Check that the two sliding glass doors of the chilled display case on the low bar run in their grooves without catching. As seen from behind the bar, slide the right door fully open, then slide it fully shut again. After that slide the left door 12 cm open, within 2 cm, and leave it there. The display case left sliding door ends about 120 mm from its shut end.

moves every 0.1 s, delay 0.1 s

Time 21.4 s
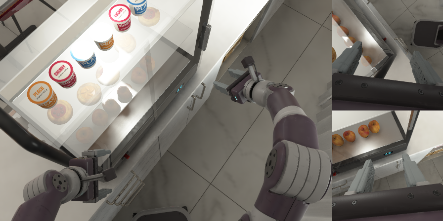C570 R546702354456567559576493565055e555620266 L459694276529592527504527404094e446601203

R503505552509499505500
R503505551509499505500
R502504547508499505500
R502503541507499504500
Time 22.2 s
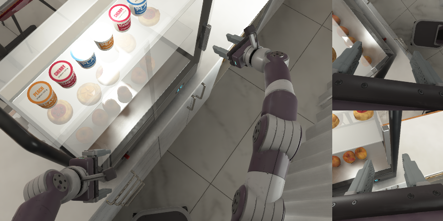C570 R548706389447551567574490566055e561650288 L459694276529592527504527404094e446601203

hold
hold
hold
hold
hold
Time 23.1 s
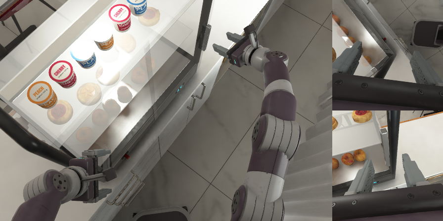C570 R548706389447550569575489565055e561651288 L459694276529592527503527404094e446601203

R498500500500500500488 L500500499500499500496
R494504505 L504503503501494498500
R488509511500500500479 L509506507502489496496
R484513517 L512508509502484495500
R482515519 L512508509503482495496
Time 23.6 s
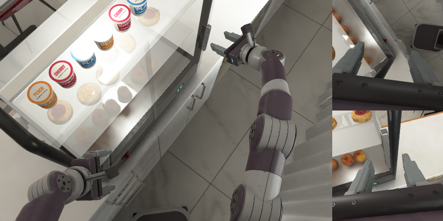C570 R545708392447550568575489566055e560655290 L461695278529591530512528405086e446601204

R484513517501500500500 L510508509503482495500
R488510512 L509507508503481495495
R492506508 L508507507503481494500
R495503504501500500478 L506506506504481494496
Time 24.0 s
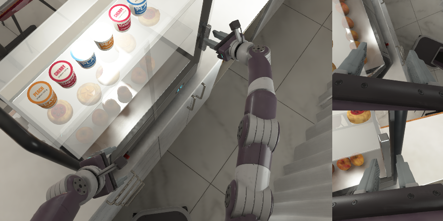C570 R539714400447551568575489566034e556668294 L466699283525588541539529413077e446601207

R497501502 L504505507504481495500
L502504507504481496496
R498500500 L500504507504482496500
R497500499500501500495 L499503506504482495496
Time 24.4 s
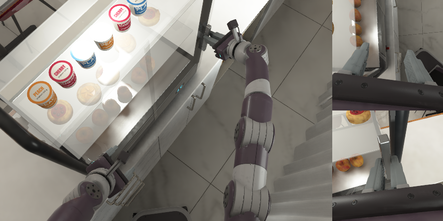C570 R538715401447550568574489566016e556673295 L468702286518584551563530429069e446602210

R494500496 L498502504504481495500
R490500492 L497501502504481496495
R484500483 L495501500504482496500
R478500475 L494501498504482496496
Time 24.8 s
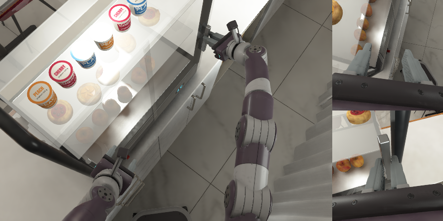C570 R537715400447550569575489565016e555668295 L468703288508580559582529451060e447604211

R470500465 L493500496504481496500
R465500458 L492500495505481496496e505500506
R462500455 L492499494505482496500
R461500455499498499500 L493499493505482496500
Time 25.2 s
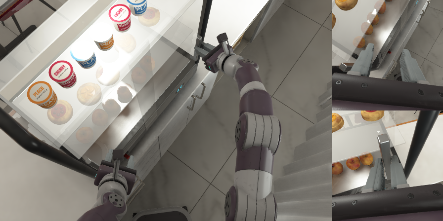C570 R528715387448549570576489564017e550650289 L466704288495576565594526477052e448605212

R461500454 L493499492505482496500
R461500455e480474484 L492498491505482496500
R462500456 L491498491505482496500
R463500457 L492498490505482495500
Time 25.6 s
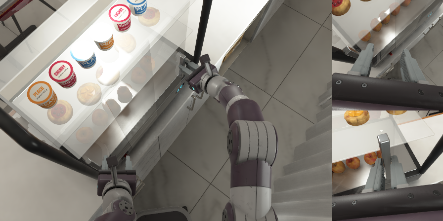C570 R515715371448549570576489565016e542637281 L463704286483573567598522501052e450605213

R468500463499498499500 L492499490505482495500
R473500470 L492499490505482496500
R480500479 L492499491505482496500
R485500485 L492498491505482496500
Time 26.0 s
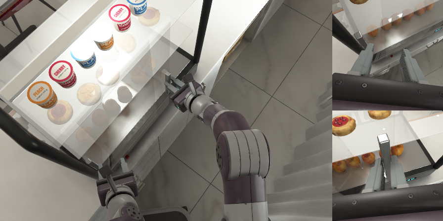C570 R501715354447550569575489565016e535631274 L460703282468569565594513532052e453606214

R488500490 L492499491505481496500
R490500492 L493500491506481496500
R491500494 L493500490505482496500
R492500494 L493500490505483496500
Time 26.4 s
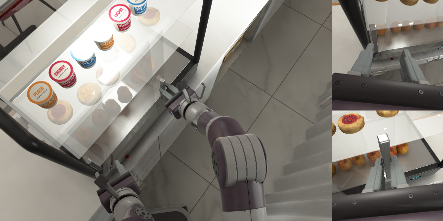C570 R498715349447550569575489565016e533629272 L458703278455566560582504557052e456607216

R493500495 L494500491504485497500
R493500496 L495501492503488498500
L496500495502493499500
hold
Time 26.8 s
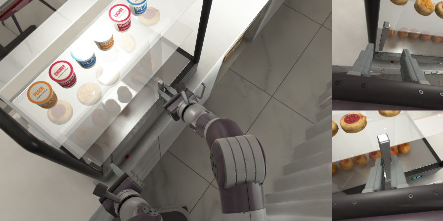C570 R497715348447550569575489565016e532629271 L456703275445564553567497574052e459608218

hold
hold
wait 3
L495499497
L494499496
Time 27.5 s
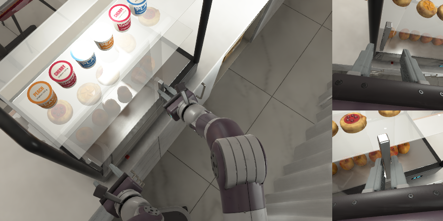C570 R497715348447550569575489565016e532629271 L456703274444564552566496575052e459608218

hold
hold
hold
R498500502
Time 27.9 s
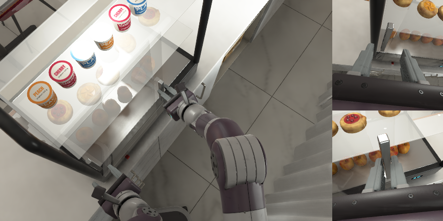C570 R497715348447550569575489565016e532629271 L455703274444564552566496575052e458608217

R503500509
R513500521
R522500533
R529500543
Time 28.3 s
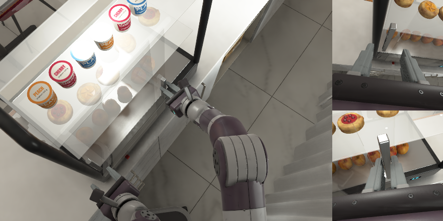C570 R500715352446550567574490567016e534631274 L454702272444564553566495575052e458608217

R533500547501502500500
R533500548
R532500547
R532500545
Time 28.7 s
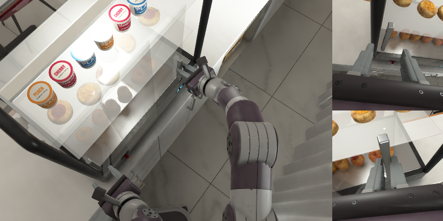C570 R514715370446550567573490567016e542638282 L455702273444564553566496575052e459608217

R531500545
R530500543
R527499540
R522499534
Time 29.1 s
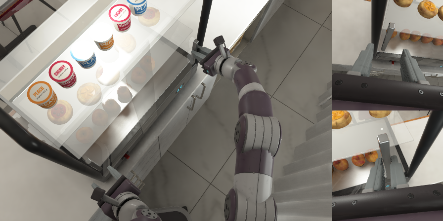C570 R528715388446551567573490567016e550650290 L455702273444564553566496575052e458608217

R517499527
R511499520502502500500
R507499514
R503499509
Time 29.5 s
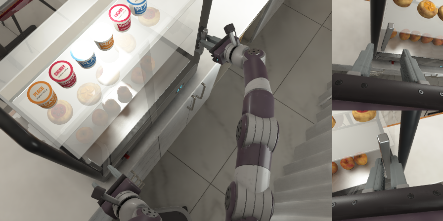C570 R536715397446550567574490567016e554664294 L455703273444564553566496575052e458608217

R502499507
R500499505
R500499505
hold
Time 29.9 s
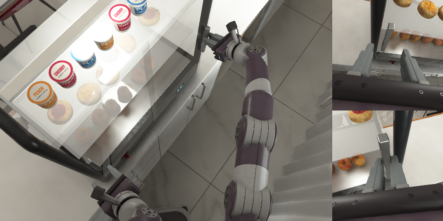C570 R537715399446550568574490567016e555669295 L455703273444564553566496575052e458608217

R499499503
R498499503
R498499503
R498499503
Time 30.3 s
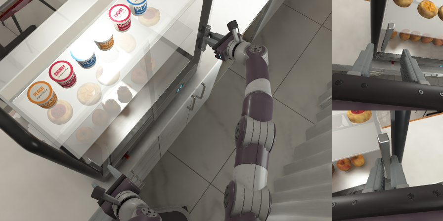C570 R538715400446550568574490567016e556672295 L455703273444564553566496575052e458608217

R498499503
R498499503
R498499503
R498499503
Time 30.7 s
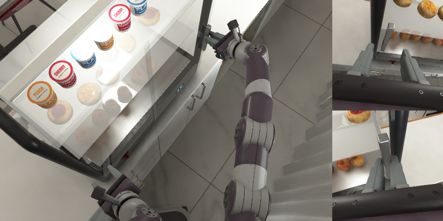C570 R538715401446550568574490567016e556674295 L455703273444564553566496575052e458608217

R499499503
R499499504
R500499505
hold
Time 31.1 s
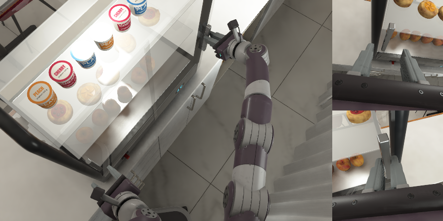C570 R538715401446550568574490567016e556675295 L455702273444564553566496575052e458608217

hold
hold
R502499503
R504499501501502500520
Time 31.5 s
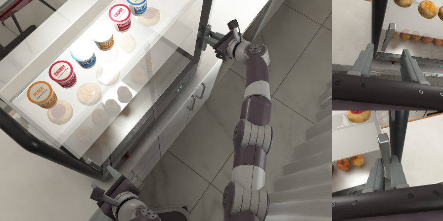C570 R538715401446550567574490567016e556677296 L454702273444564553566496575052e458608217

R505499500
R506499499500502500540
R505497496500501500530
R507494491500500500536
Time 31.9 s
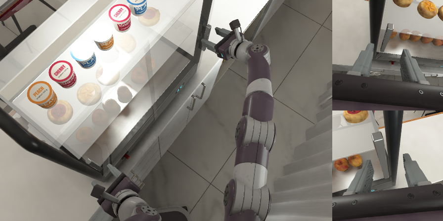C570 R541716401447550568575490566066e557673295 L455703274444564552566496575052e458608217

R512488483
R517484476
R519480470
R518479466
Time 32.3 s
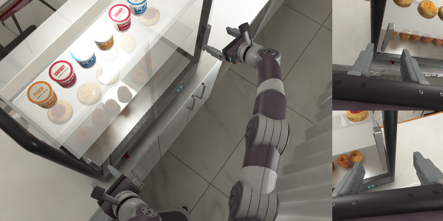C570 R547711394447550569575489565094e560662292 L455703274444564552566496575052e458608217

R514481467
R508485472
R502491484
R499496494
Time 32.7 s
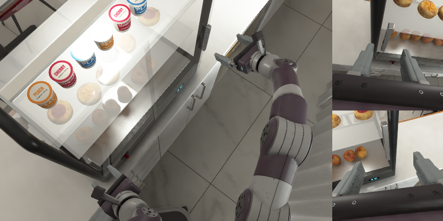C570 R553704382447549569575489565094e563645285 L455703274444564552566496575052e458608217

hold
hold
L493508504500500500490
L485516508500500500481
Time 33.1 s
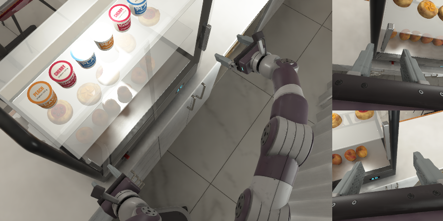C570 R552704382447550568575490566094e563644284 L454703274444564553566496575052e458608217

L480523512
L478525514
L481523513
L485517510
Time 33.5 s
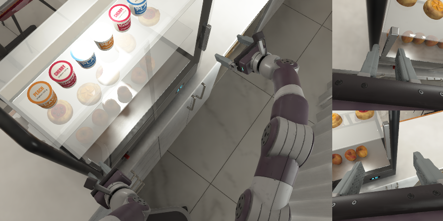C570 R552704382447550568575490566094e563644284 L446713280444564552565496575033e461612225

L491511506
L494506502501500500467
L496503500
L498502500
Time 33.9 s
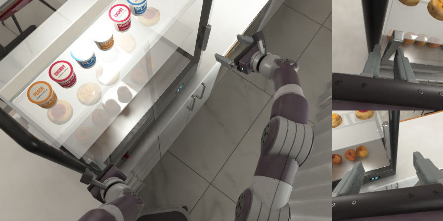C570 R552704382447550568575490566094e563644284 L444717284444564553566496575016e462616230

L496501498
L497501499
L500501503
L504501508
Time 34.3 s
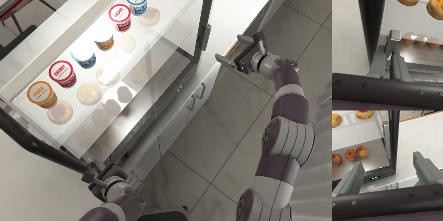C570 R552704382447550568575490566094e563644284 L444717284443564552565497576015e462616231

L512501518
L518501527
L524501534
L527501538
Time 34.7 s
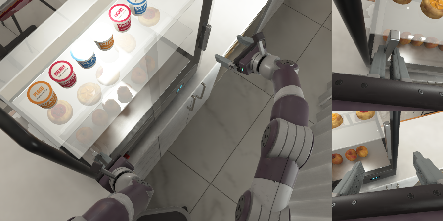C570 R552704381447550569575489566094e563644284 L448718289442564550564498577014e466618236

L526501536
L521500530
L514500521
L509500514
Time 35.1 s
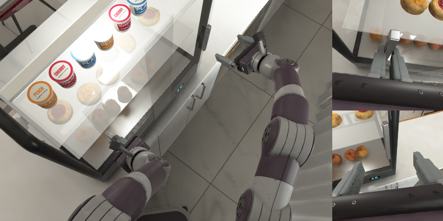C570 R553704382447550568575490566094e563644284 L459718303442564550564499577014e471622243

L505500509
hold
R499499499
hold
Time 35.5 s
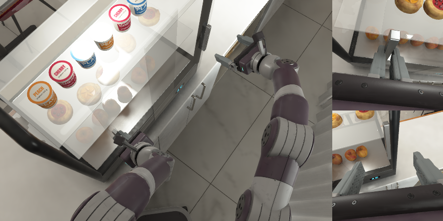C570 R552704382447550568575490566094e563644284 L462718307442564550564498577014e473623245

hold
L501500501
L503500500502502498520
L504500499
L504500498502502498540
L505497495502501499532
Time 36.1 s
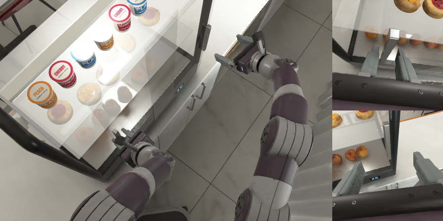C570 R552704382447550568575490566094e563644284 L462718307442564551565498576033e473623244

L508495491501501499534
L515491487
L522486485
L529481485
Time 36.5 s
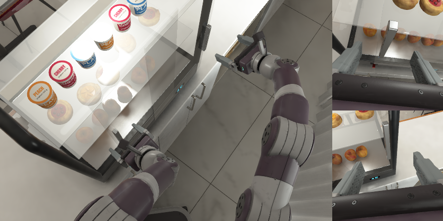C570 R552704382447550568575490566094e563644284 L467716304444564553566496575094e474622241

L534479486
L531482490
L524486493
L513492496
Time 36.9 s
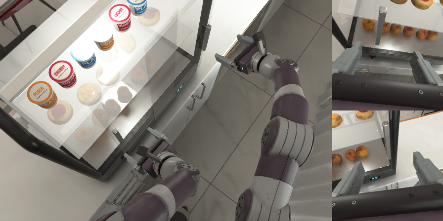C570 R553704382447550568575490566094e563644284 L480708299444564553566495575094e478619236

hold
hold
hold
L499499499
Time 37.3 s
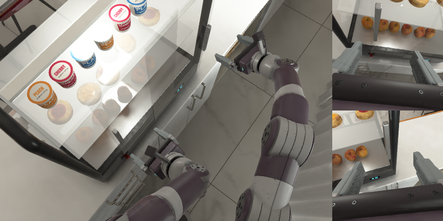C570 R552704382447550568575490566094e563644284 L484707298444564553566496575094e480619235

hold
L500499499
L501499500
hold
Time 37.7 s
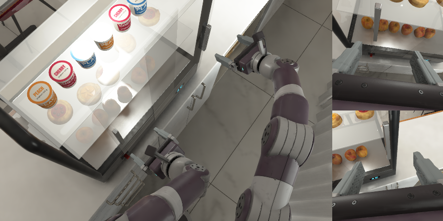C570 R552704382447550568575490566094e563644284 L484706298444564553566496575094e480619235

hold
L499499498
hold
hold
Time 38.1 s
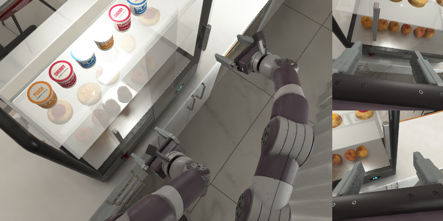C570 R552704382447550568575490566094e563644284 L484706299444564553566496575094e480620235

hold
hold
hold
hold
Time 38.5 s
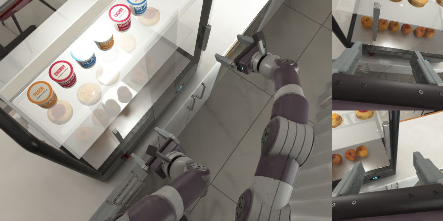C570 R552704382447550568575490566094e563644284 L484706298444564553566496575094e480620235

hold
hold
hold
hold
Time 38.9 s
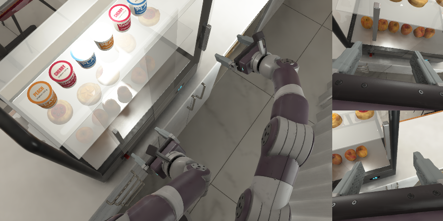C570 R552704382447550568575490566094e563644284 L484706298444564553566496575094e480620235

done
